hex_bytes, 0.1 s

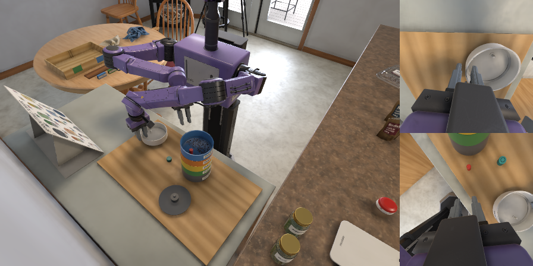R -53 761 782, 17 91 -37, -90 0 -43, 26. L -260 813 730, 0 100 0, 76 0 65, 24. Base. Camera 878, 1 73 68, 100 -2 0

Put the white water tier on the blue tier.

800800800800800800B98802803837800800800BE4800800800
